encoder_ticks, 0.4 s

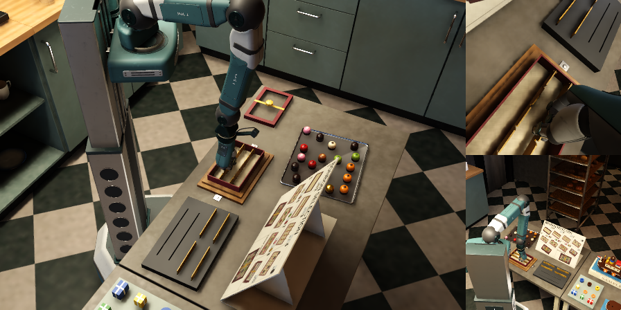R joints 32 69 124 -10 95, 324 -129 39, 33 50 -80, -51 -62 -60, 0, tips 19 51 123, 21 42 67, 5 48 119. Torso joints 860. Base. Camera 228 -1265 1231, 6 70 -71, 100 -6 2
2416,2836,3458,1933,3128,0,19,51,123,21,42,67,5,48,119,860,0,0,2048

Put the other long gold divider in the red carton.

2416,2842,3453,1931,3128,0,20,58,119,20,37,68,5,49,120,860,0,0,2048
